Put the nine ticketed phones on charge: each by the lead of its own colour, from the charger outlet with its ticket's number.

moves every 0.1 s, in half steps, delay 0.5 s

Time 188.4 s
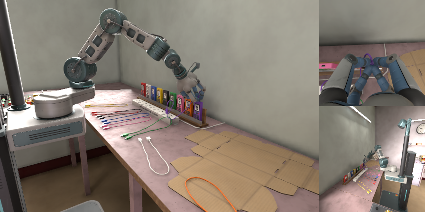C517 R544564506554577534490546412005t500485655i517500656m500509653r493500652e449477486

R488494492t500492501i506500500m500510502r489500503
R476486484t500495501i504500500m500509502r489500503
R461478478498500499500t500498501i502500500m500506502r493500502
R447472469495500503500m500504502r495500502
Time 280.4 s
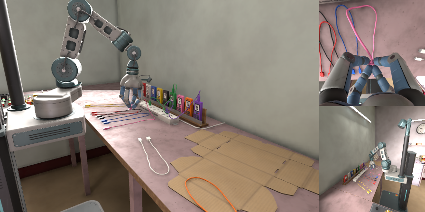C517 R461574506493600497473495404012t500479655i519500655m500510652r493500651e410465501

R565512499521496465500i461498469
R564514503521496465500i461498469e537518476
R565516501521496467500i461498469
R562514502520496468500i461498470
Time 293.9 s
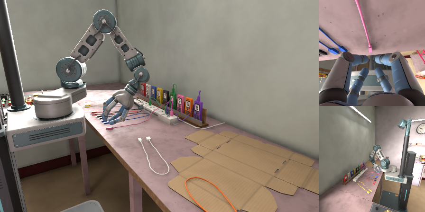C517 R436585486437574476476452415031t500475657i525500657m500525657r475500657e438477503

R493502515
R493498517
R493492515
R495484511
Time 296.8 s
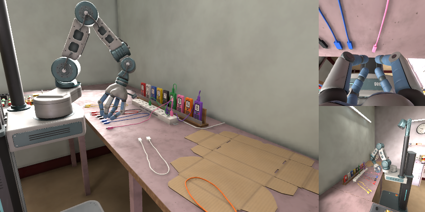C517 R434582490462588473490467406031t500475657i525500657m500525657r475500657e416468504

R509520497486518525500
R509522497488518526500
R509522498489516524500
R507520498490512518500
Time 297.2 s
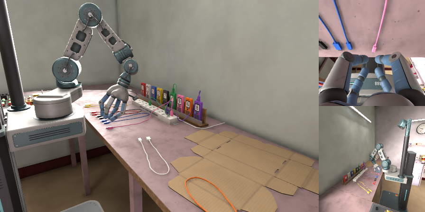C517 R435583490456585471488463408031t500475657i525500657m500525657r475500657e421470505

R504520499494508513500e534538504
R502520499
R500518500
R500518500
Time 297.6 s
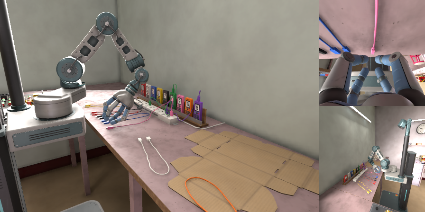C517 R436587489438573470485451414031t500475657i525500657m500525657r475500657e439479507

R500516500
R500512500
R501512498
Rt500496502i504500502
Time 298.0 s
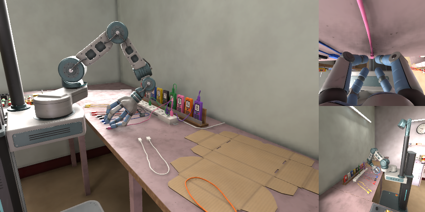C517 R437591489429564471485446417031t500475657i525500657m500525657r475500657e448488508

Rt500495503i506500503
Rt500494503
Rt500493503i508500503
Rt500500502i500500502m500494500r505500500
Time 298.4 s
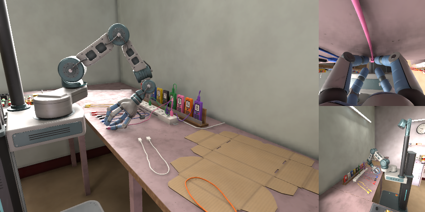C517 R437593489429564471485446417028t500478656i522500656m500525657r475500657e449489508

Rt500508502i492500502m500488500r512500500
hold
Rt500499500i500500499m500497499r503500499
Rt500501496i495500495m500494495r505500495
Rt500506494i488500491m500489492r510500492
Rm500488492r512500492
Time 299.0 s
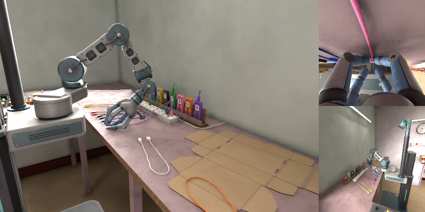C517 R437594489429564471485446417026t500479656i521500656m500524657r475500657e449489508

Rt500507497i487500494m500491495
Rr507500496
hold
hold
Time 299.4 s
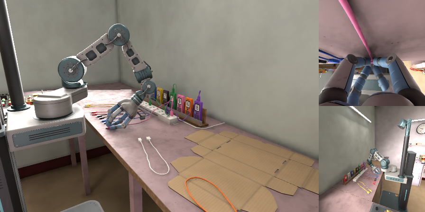C517 R437594489429564471485446417012t500484656i517500656m500515656r484500656e449490508

hold
Rt500515492i476500485m500482488r518500489
Rt500524484i463500471m500470475r531500476
R498492499501500498500t500526482i461500468m500468472r533500473
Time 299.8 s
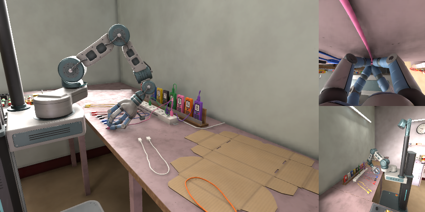C517 R437594489429564471485446417006t500484655i515500655m500509652r489500652e449490508

R498480499504500493500t500524484i464500471m500470475r530500476
R501462502506500487500t500519489i470500479m500477483r523500483
R507450504508500481500t500513493i477500485m500484489r516500489
R517444512510500474500t500509496i483500490m500490494r511500494
R527444521511500470500
R536446527514500469500t500510495
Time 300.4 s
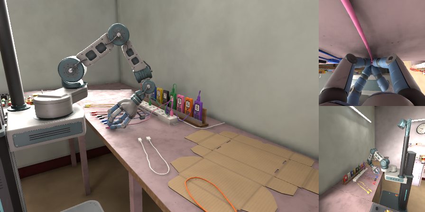C517 R437593489430565471484446417002t500486654i514500655m500508652r491500652e449489508

R541448529514500467500
R543450530515500465500t500512493i480500488m500486491r514500491
R543450530515500465500t500511495i482500490m500489493r512500493
R541452529514500469500
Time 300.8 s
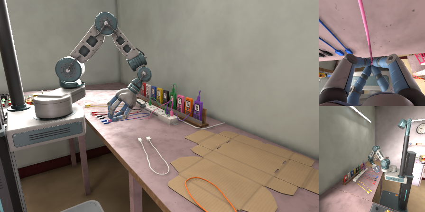C517 R440583491442578476476456414004t500485655i515500655m500508652r490500652e436478505

R538458526513502471500
R529468521509502478500
R519480514507500485500
R511490505
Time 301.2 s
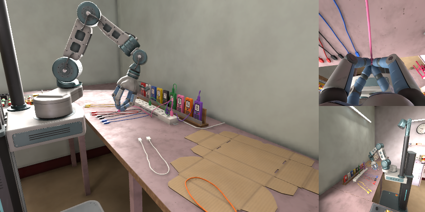C517 R449573498464592485467472410004t500485655i515500655m500508652r490500652e419468502

R504498501501500496500
R500500500
R498500499500500500500
B501500500
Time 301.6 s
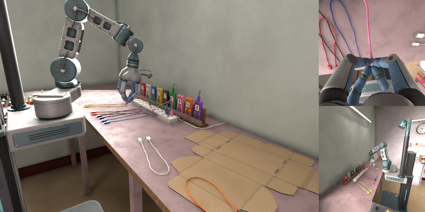C517 R457565503482598492462486408004t500485655i515500655m500509652r490500653e407464500

B509500500
B524500500
B539500500
B548500500
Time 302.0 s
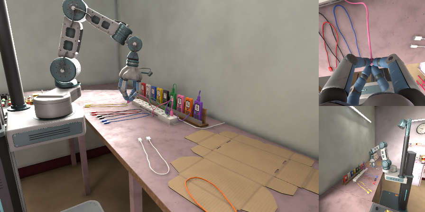C517 R457564503485599493462488408004t500485655i515500655m500509652r490500653e405464500

B550500500
B546500500
B536500501
B521500501
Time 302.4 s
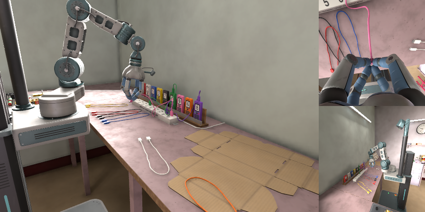C517 R463564507485599494462488408004t500485655i515500655m500509652r490500653e409464503

hold
hold
hold
hold
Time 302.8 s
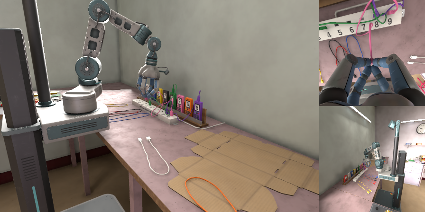C517 R481564519484599493462488408004t500485655i515500655m500509652r490500653e427464515

R504498499501498498500
R505496497502494494500
R511496497505490491500
R516494496505484489500
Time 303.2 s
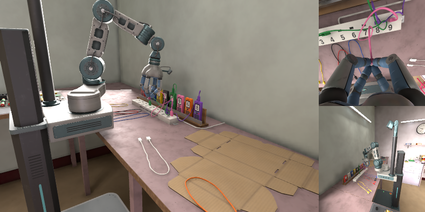C517 R483564521484599493462488408004t500485655i515500655m500509652r490500653e432464518

R523490492508478486500
R528488492510476480500
R532488491513474479500t500512493i479499487m500486491r514500491
R532488491515472479500t500510495i481499489m500489493r512500493
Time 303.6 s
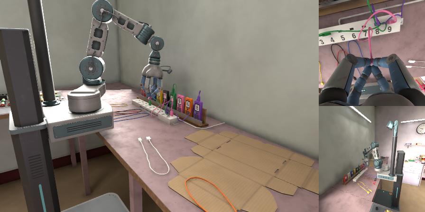C517 R484564521487599494465490407004t500485655i515500655m500509652r490500653e431464517

R534488490517470480500t500512493i479499487m500486491r514500491
R534488490517470480500t500515491i475499483m500482487r519500487
R536488490518472482500t500518489i471499479m500478484r523500484
R536488490520472483500t500520487i467499475m500474480r526500480
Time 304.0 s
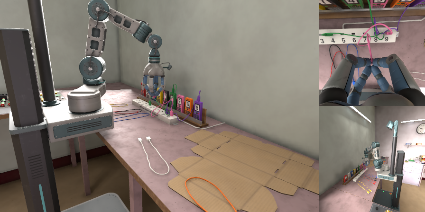C517 R490562519499600499479499402004t500485655i515500655m500509652r490500653e427463516

R536488490521470485500t500523485i464499471m500471476r530500476
R536488490521470485500t500525482i461499466m500468472r533500472
R536490490521472485500i461499467
R536490490522472488500t500525483i461499467
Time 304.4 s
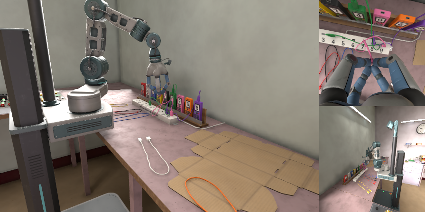C517 R497559518513598512502512401004t500485655i515500655m500508652r490500652e425462514

R538490493522470490500i461499467
R539494495522470490500
R538496499521468494500
R535498502518468495500
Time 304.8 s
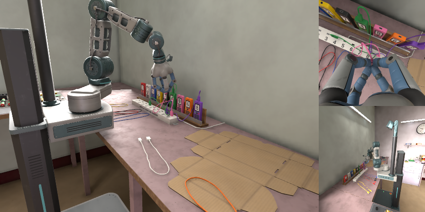C517 R505556517519594530525525407002t500486654i514500655m500507652r491500652e431462511

R534502504513466498500
R533506510509464498500t500523485i463499470m500471475r530500475
R533508514507462498500t500518489i469499477m500477482r524500482
R533510514506462500500t500513493i476499484m500484489r517500489
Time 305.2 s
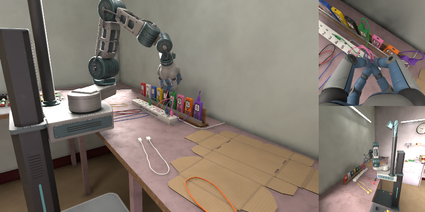C517 R513554516517586548547536419002t500486654i514500655m500507652r491500652e444464503

R531510516506462500500t500508496i482499489m500490493r511500493
R531510516506464500500i482499489
R532510518506464502500i482499489m500489493
R532510518506462502500
